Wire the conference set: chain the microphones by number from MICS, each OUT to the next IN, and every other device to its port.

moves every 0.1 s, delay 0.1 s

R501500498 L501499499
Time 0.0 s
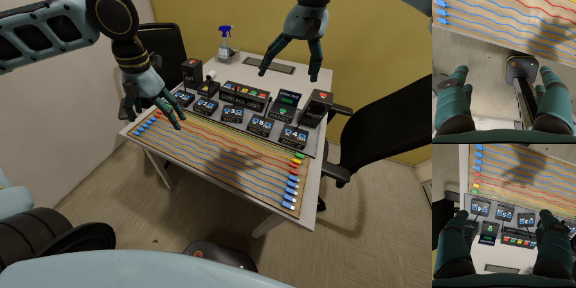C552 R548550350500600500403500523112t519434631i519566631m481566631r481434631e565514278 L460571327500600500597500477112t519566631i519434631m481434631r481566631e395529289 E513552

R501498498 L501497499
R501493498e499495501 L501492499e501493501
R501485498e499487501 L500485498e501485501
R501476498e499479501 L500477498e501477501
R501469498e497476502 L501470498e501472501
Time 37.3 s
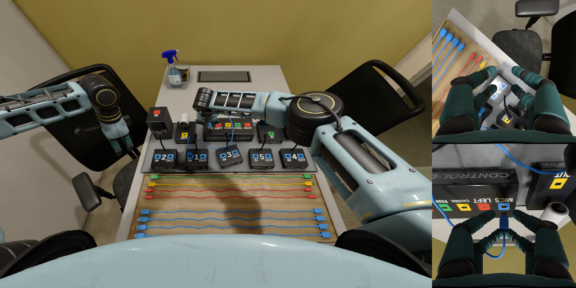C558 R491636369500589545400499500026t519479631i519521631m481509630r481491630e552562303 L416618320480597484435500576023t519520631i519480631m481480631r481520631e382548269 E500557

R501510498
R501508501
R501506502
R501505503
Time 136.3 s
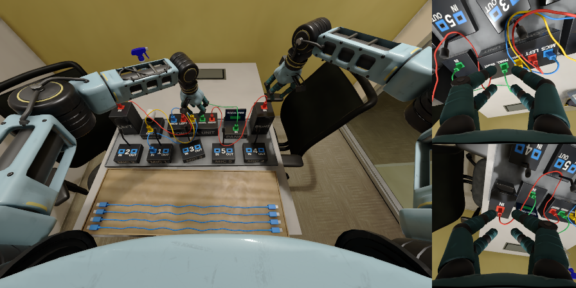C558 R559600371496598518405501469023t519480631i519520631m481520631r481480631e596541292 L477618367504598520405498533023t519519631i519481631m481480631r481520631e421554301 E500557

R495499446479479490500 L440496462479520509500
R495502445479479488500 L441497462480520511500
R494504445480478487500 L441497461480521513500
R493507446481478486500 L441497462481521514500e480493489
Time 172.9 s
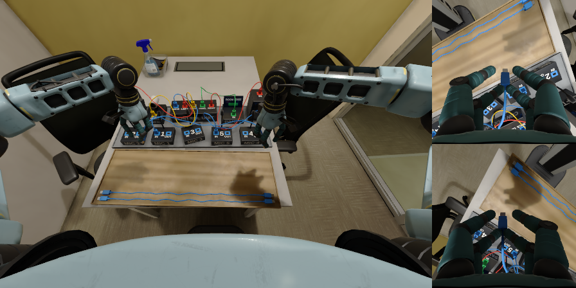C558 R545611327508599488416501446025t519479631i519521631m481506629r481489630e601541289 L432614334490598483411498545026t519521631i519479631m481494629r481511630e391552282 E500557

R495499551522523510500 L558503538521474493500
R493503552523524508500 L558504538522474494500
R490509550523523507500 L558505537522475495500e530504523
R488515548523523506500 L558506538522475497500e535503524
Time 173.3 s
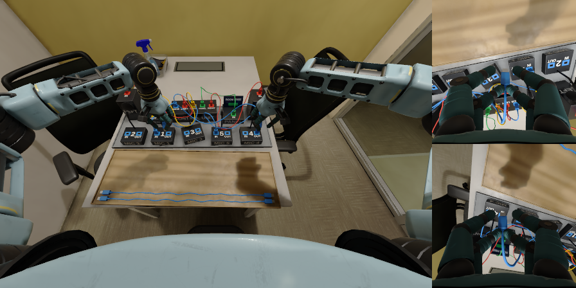C558 R543611345498599512404501471025t519479631i519521631m481506629r481489630e602542289 L450615348498600504401498517026t519521631i519479631m481494629r481511630e398554289 E500557

R488525541522521504500e485510512 L558509537522475498500
R490534534520518503500 L555514536521476500500
R492544523516514502500 L549524531520478501500
R494550514512510501500 L542535525518481502500
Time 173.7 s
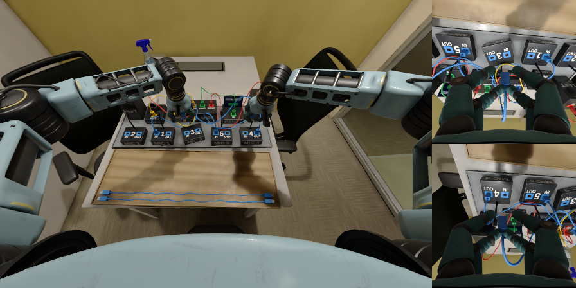C558 R540619359499594535400500495025t519479631i519521631m481506629r481489630e597545292 L468618360495596526401498489026t519521631i519479631m481494629r481511630e410555297 E500557

R496551505507506500500 L531544517514485502500
R497549500504503500500 L522549509511489501500
R498541497e488519506 L512547503
R498532497 L506541500504497500500
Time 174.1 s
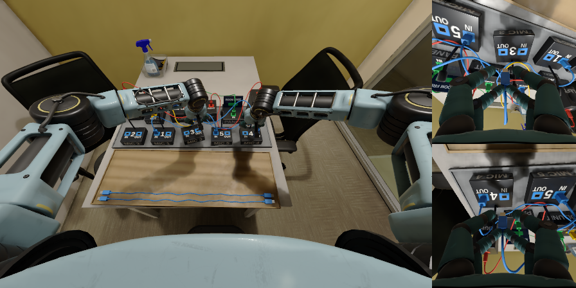C558 R539635362501591542400500502025t519479631i519521631m481506629r481489630e593553295 L478632367488592538404499472026t519521631i519479631m481494629r481511630e424561301 E500557

R499520498 L501530499
R499512499 L500519500
R500506500 L499510500
R500503500 L499505500
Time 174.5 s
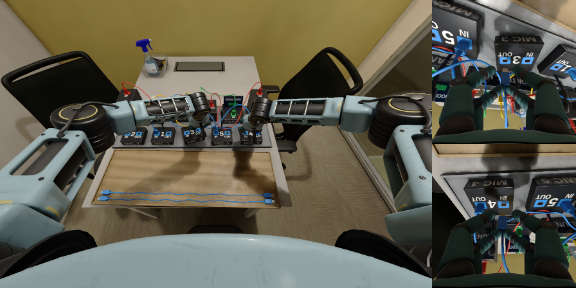C558 R538642362501591542400500502025t519479631i519521631m481506629r481489630e591556296 L479642367487591540405499470026t519521631i519479631m481494629r481511630e428567301 E500557

R500501500 L499502500
L499501500
hold
hold
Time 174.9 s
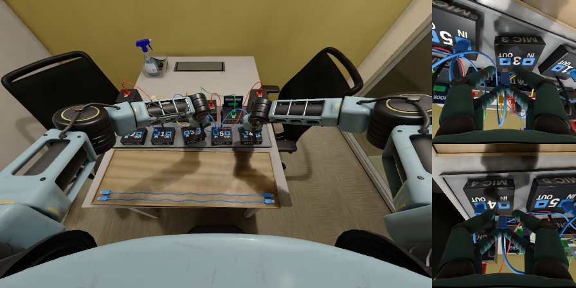C558 R539643363501591542400500502025t519479631i519521631m481506629r481489630e590557296 L479643368487591540405499470026t519521631i519479631m481494629r481511630e429568300 E500557

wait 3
R499499499
L499499498
hold
R499499498
L499500499
hold
hold
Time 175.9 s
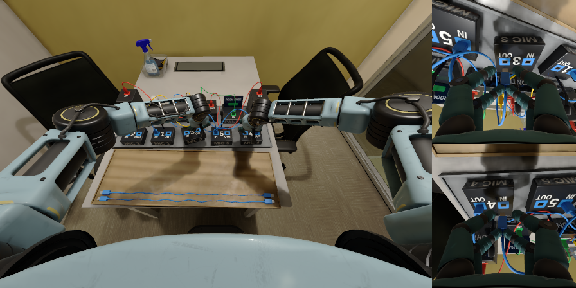C558 R538643362501591542400500502025t519479631i519521631m481506629r481489630e590557296 L479643367487591540405499470026t519521631i519479631m481494629r481511630e428568300 E500557

R499505497502499499500e501509498 L500506497504499501500
R498511494503498499500e500515498 L501512496506498502500
R498514494503498499500e501515497 L501514495506499502500
R499513496 L501513497
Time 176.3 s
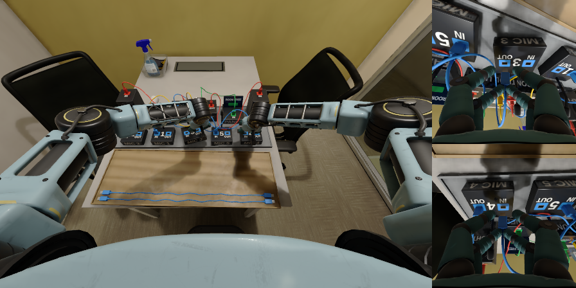C558 R538645362501590544400501501025t519479631i519521631m481506629r481489630e591559296 L479645367485589543405499469026t519521631i519479631m481494629r481511630e429569300 E500557

R500511499 L500510499502500501500
R500508501 L499508501
R500506503 L498506502
R500505503 L498505503
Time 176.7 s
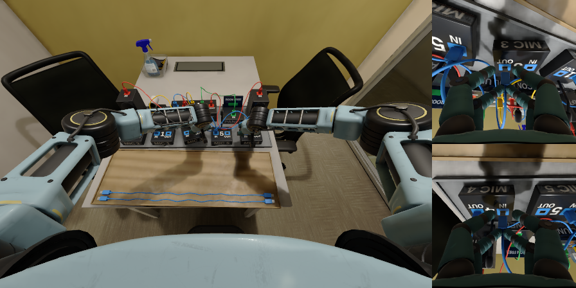C558 R538648362501589545400501500025t519479631i519521631m481506629r481489630e590562295 L479649367484588545405499469026t519521631i519479631m481494629r481511630e430571300 E500557

R500505504 L497505504
R499505504 L497505504
R499504502 L499505501
R500504499 L500504499
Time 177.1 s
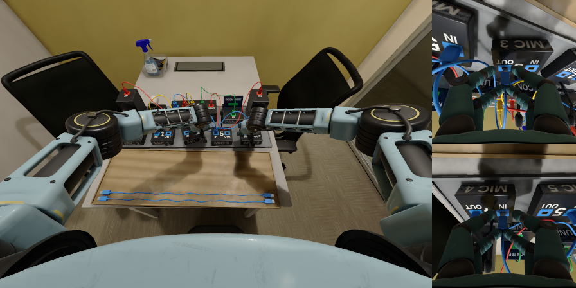C558 R538650363501589545400501500025t519479631i519521631m481506629r481489630e589563296 L478651369484588545405499469026t519521631i519479631m481494629r481511630e431572300 E500557

L500503497
R500503498 L500503498
hold
hold
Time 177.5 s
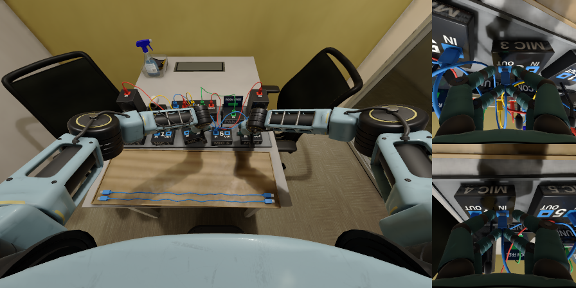C558 R538651363501589545400501500025t519479631i519521631m481506629r481488630e589564296 L478651369484587546405499469026t519521631i519479631m481494629r481511630e432573300 E500557

L499502499
hold
hold
hold
R500503499 L499503499
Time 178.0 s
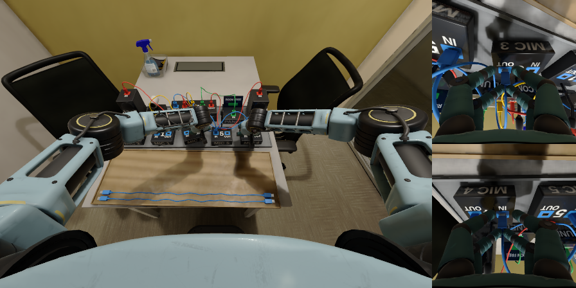C558 R538651363501589545400501500025t519479631i519521631m481506629r481488630e588564296 L478652369484587546405499469026t519521631i519479631m481494629r481511630e432573300 E500557

R500506499 L499506499
R500509499 L499509499
R500511499 L499511499
R500513500 L499513500
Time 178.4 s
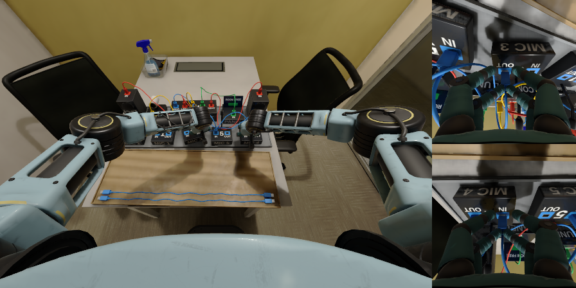C557 R538652364501589546400501500025t519479631i519521631m481506629r481488630e588565297 L478653369484587546405499469026t519521631i519479631m481494629r481512630e432573300 E500557

R499514500 L499515500
R499515500e496514498 L499516500
R500517499e497516497 L499517499
R500517499498500500500 L498517500
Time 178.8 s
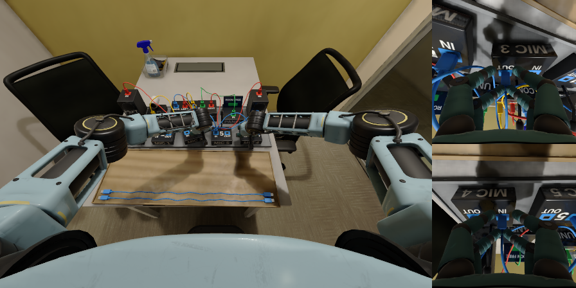C557 R538654365501588547400501500025t519479631i519521631m481505629r481488629e587567298 L478654371484587547405499469026t519521631i519479631m481494629r481512629e434575301 E500557

L498516500
R501512500 L498512500
R501507500 L498507500
R501502500 L498502500
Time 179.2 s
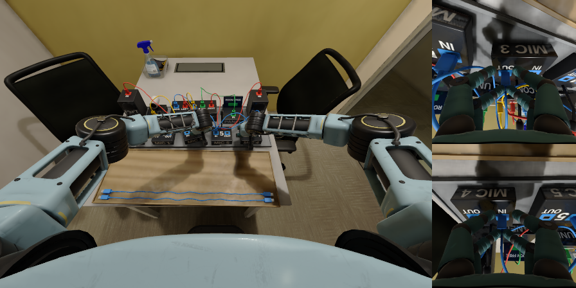C557 R538654366501588548400501500025t519479631i519521631m481505629r481487629e588569298 L478654371484586548405499469026t519521631i519479631m481494628r481512629e434575302 E500557

R500498500 L498498500
R500497499 L498497500
R500498499
hold
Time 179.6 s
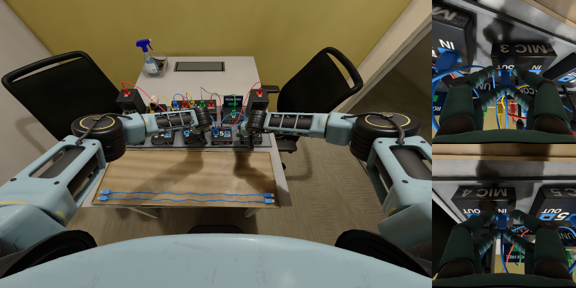C558 R538653364501589546400501500025t519479631i519521631m481505629r481488630e588567295 L478653369484587546405499469026t519521631i519479631m481494629r481512629e433574299 E500557

hold
R500491498t500501500i500499500m500498497r500497500 L499491498t500499500i500501501m500502498r500503501e499493502
R500483499500499500500m500519502r500490502 L499482498499501499500m500482503r500511502e494488503
R500467499498498500500m500522502r500489501 L498468498496504499500i500501500m500479503r500512502e488481504
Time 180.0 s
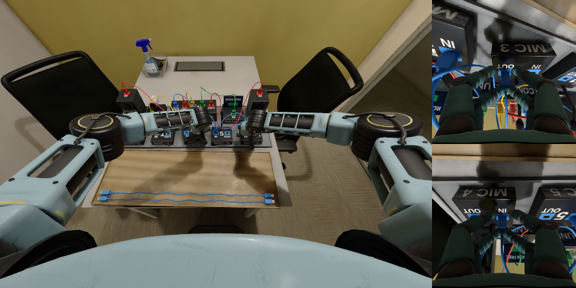C558 R538652363501589545400501500025t519479631i519520631m481505628r481486630e589567294 L478652368484588545405499469025t519521631i519479631m481494628r481513630e432573299 E500557

R501455498496495499500m500518503r500493501 L497457497492509498500t500499500m500483503r500508501e483477504
R503445497491491499500m500504501r500499500 L495449495487515497500m500496500r500501500
R507440495486487498500m500497500 L492447491483520497500m500502500
R514443488482483498500m500496500r500502500 L488453482479525497500m500503500
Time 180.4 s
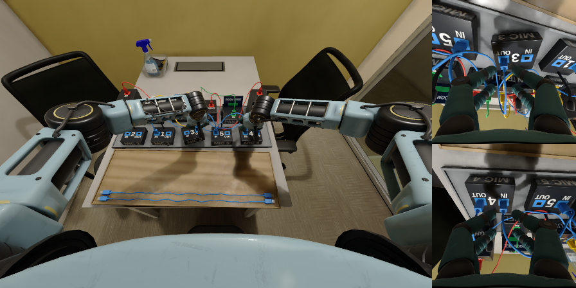C558 R539638363499592540400502493024t519480631i519520631m481523631r481479631e593560294 L477639368491592538402499480023t519520631i519480631m481477631r481521631e426566300 E500557

R522450480479479497500 L484462473476528498500
R532463470477477495500 L481474463475529500500
R540475462476476493500 L479483456474529502500m500501500
R546486456476476491500 L478490452474529504500
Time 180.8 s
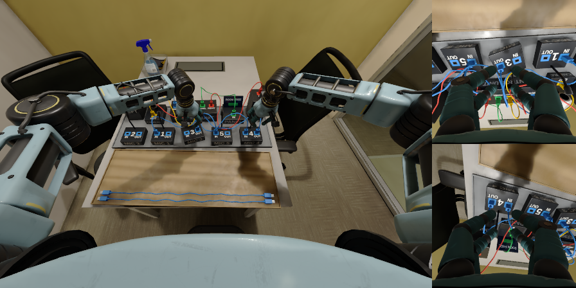C558 R547623356497598518404502471024t519480631i519520631m481520631r481480631e599552291 L472627358500599515401498510023t519519631i519480631m481480631r481520631e417560299 E500557

R548492452476476490500 L478493450475529506500e492494498
R549494451477476488500 L478495450475529508500
R550496450477475487500 L479496450476529510500
R550496450478475485500 L479497450476529512500
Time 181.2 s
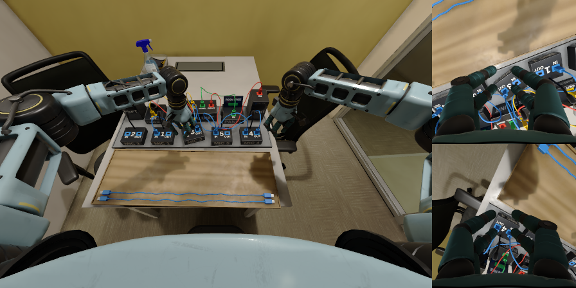C558 R562620340507600493416502446024t519480631i519520631m481520631r481480631e605549286 L465625342493599489409499542023t519519631i519480631m481480631r481520631e413558298 E500557

R550496450479475483500e511493488 L480497450477529514500
R549497450480475481500 L481498450479529516500
R549498449481475479500 L482498450481530518500e510493505
R548500448483475478500 L483500450482530519500e516483508
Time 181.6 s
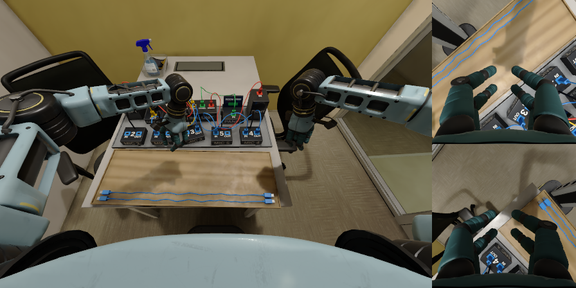C558 R579618324529593477435501424024t519480631i519520631m481520631r481480631e610547281 L458624326472591471428499569023t519519631i519480631m481480631r481520631e413557298 E500557

R547503448484475477500 L483502450484529521500e524476511
R546509448486475475500 L483506450486529522500e528479512
R545515448488475474500 L484511451487528523500e530492510
R541524451490474474500 L486518454489528524500e541501511
